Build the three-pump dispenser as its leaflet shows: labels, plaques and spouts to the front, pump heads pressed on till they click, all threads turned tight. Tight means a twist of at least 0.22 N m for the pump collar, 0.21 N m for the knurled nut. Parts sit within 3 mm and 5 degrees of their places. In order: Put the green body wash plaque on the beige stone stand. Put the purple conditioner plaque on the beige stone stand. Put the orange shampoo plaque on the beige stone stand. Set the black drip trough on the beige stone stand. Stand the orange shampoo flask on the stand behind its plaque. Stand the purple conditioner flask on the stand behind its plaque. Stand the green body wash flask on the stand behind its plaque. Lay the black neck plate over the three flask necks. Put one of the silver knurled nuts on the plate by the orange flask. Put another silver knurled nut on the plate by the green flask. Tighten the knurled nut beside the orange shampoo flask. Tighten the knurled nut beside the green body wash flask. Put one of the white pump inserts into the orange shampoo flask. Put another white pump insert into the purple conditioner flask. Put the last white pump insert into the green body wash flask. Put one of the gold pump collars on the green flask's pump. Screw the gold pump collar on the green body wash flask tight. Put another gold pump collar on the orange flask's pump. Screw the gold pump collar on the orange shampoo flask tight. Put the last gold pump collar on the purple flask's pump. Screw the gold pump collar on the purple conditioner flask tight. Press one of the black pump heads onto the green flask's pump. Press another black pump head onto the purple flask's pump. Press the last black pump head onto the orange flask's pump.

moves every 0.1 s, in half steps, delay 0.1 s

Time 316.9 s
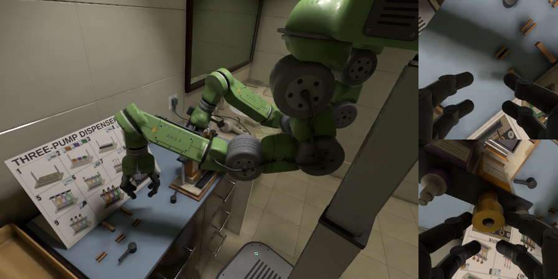C531 R488606422461592499502500400031t519477647i518524647m482516645r482483645e583579429 L456627375500600500403500476033t518525647i518475646m482475647r482525646e531579363

R503502497i500487496r500504499
R503502497t500508498i500488497m500499500r500501500
R503502500
R503504500t500506498i500490497m500502501r500497501
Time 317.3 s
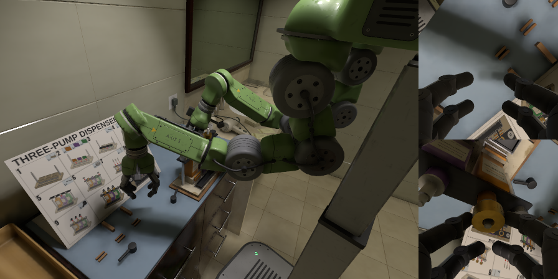C531 R488607421461592499502500400030t519477647i518524647m482512643r482488644e583580428 L456627375500600500403500476033t518525647i518475646m482475647r482525646e531579363

R503504500t500505499i500492498m500504502r500496502
R503502500i500493499m500505502r500495502
Rt500504499i500494498
R503500500i500495499m500503501r500497501
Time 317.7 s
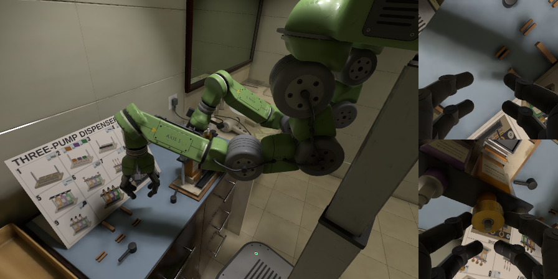C531 R488608421461592499502500400031t519477647i518524647m482514645r482486645e583580428 L456627375500600500403500476033t518525647i518475646m482475647r482525646e531579363

hold
Rt500504499i500495499m500502500r500498500
Rt500503499m500502500
R503502500m500501500
R503508500t500506498i500491497m500497499r500503499
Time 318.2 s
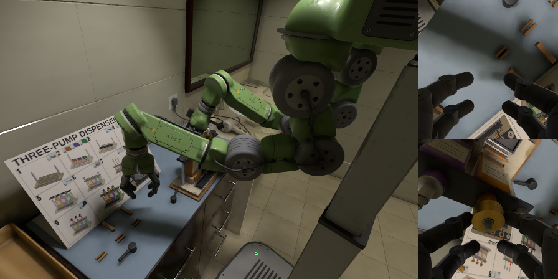C531 R488608421461592499502500400031t519477647i518524647m482518646r482482646e584580428 L456627375500600500403500476033t518525647i518475646m482475647r482525646e531579363

R503508500t500509497i500487496m500493498r500507498
R504504499t500512496i500484494m500489496r500511496
Ri500484495
Rt500511497i500486496m500496499r500504499
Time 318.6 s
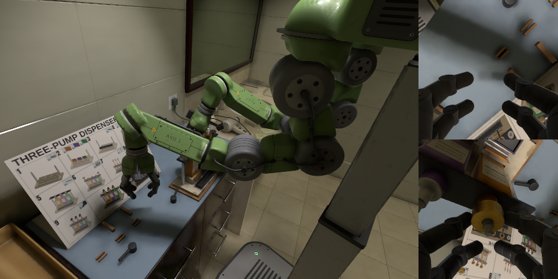C531 R488609422461592499502500400030t519477647i518523646m482512644r482488644e584581428 L456627375500600500403500476033t518525647i518475646m482475647r482525646e531579363

Rt500509497i500489497m500502501r500498501
Rt500505499i500494499m500502501r500498501
Rt500501500i500499500m500500499r500500499
Rt500499500i500501500m500500499r500500499
Rt500499500i500501500m500501500r500499500
R503500500t500498500i500502500m500503501r500497501
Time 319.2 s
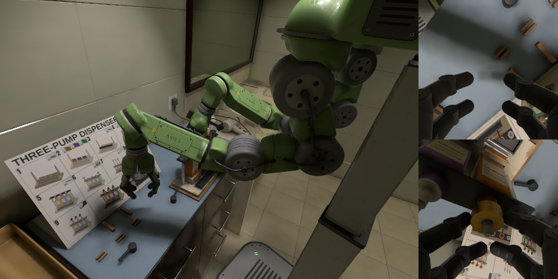C531 R488610421461592499502500400033t519475647i518524647m482509642r482491642e584581428 L456627375500600500403500476033t518525647i518475646m482475647r482525646e531579363

Rt500498500i500503500m500504501r500496501
Rt500493499i500508500m500514502r500486502
R503498500501500501500t500493499i500508500m500517503r500483503
Rt500496500i500505500m500516503r500484503
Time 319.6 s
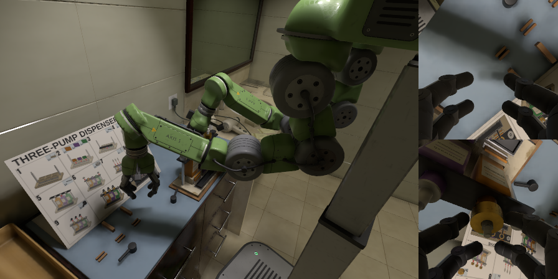C531 R488610421461592499502500400043t519470647i518529647m482518644r482482644e584581428 L456627375500600500403500476033t518525647i518475646m482475647r482525646e531579363

Rm500510502r500490502
hold
Rm500503500r500497500
R503486500m500502500
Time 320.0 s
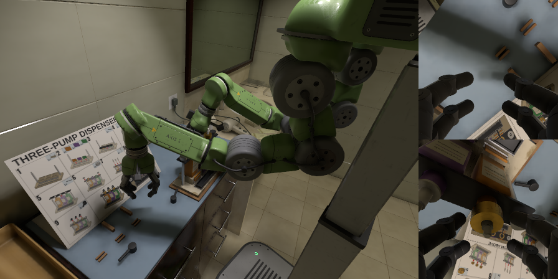C531 R488610421461592499502500400048t519468647i518532647m482530646r482470647e584581428 L456627375500600500403500476033t518525647i518475646m482475647r482525646e531579363

R503458500
R503436500
R503428500
R503442500
